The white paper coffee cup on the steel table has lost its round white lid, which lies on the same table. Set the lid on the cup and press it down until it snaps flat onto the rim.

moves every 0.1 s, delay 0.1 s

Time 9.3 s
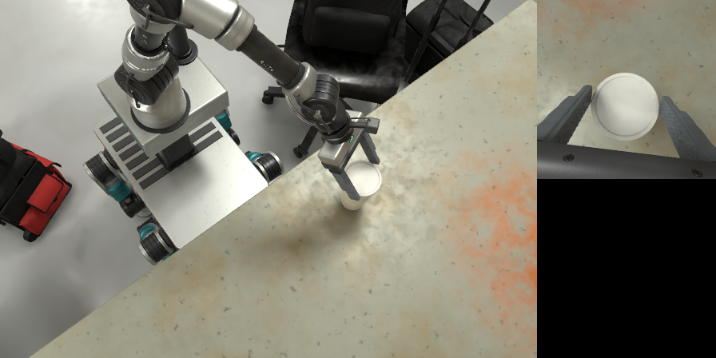C568 R554767356544586474450500414094e453658400

hold
hold
hold
R500500500500500500510
hold
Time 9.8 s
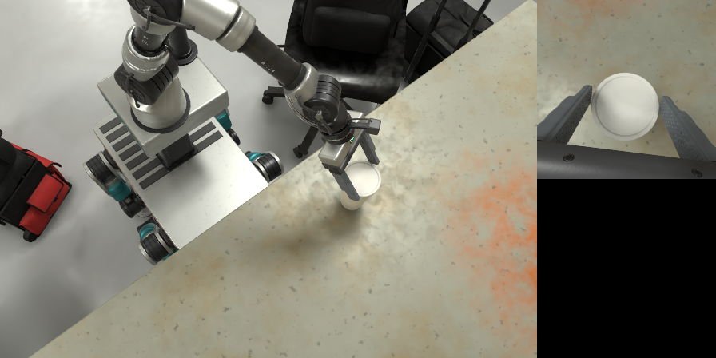C568 R554768356543587475450500414094e454658399

hold
hold
R500498500
R501494500
R501491499
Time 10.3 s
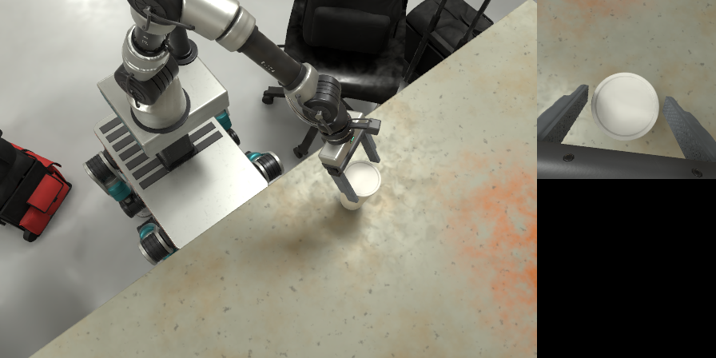C568 R554768356543587475450500414104e453658399

R501489499
R500491499
hold
hold
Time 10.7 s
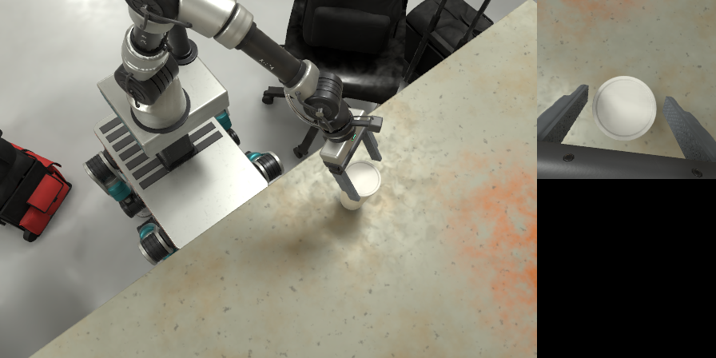C568 R554764356543587475450500414104e452658400

hold
R500500500500500500470
hold
hold
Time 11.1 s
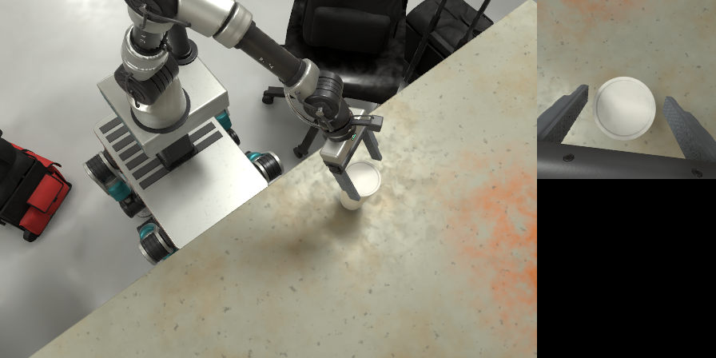C568 R554764356543587475450500414085e452658400

hold
R500501500
R500503500
R500506500
R500509500
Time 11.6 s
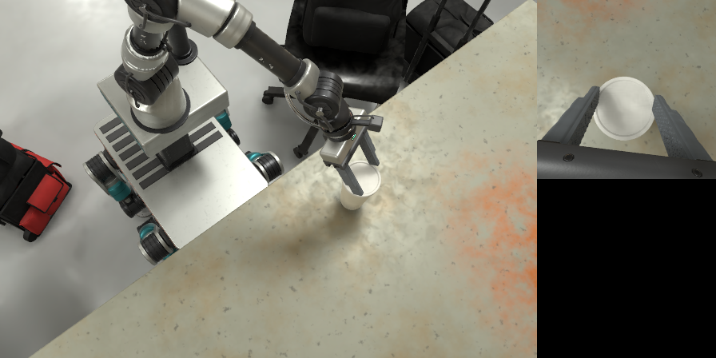C568 R554764356543587475450500414074e452658400

R500511500
R500512500
R500515500
R500515500
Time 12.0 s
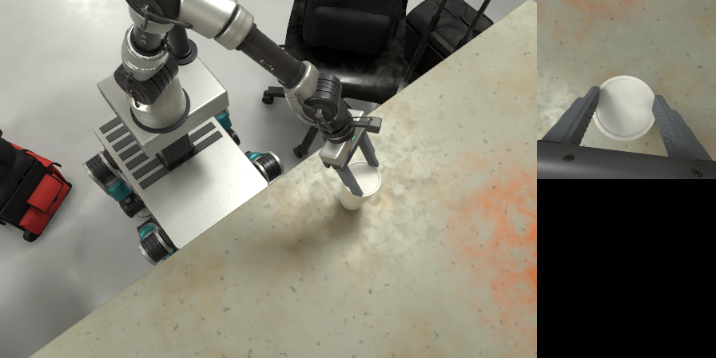C568 R554766356544586474450500414074e453658399

hold
R499510500
R499505500
R499500500
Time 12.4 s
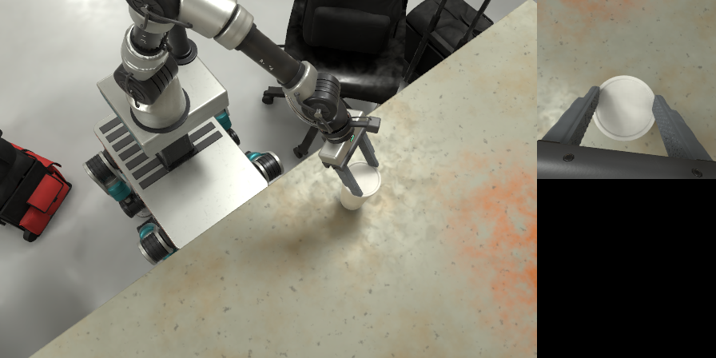C568 R554766356544586474450500414074e453658399

R499496500
R499495500
hold
hold
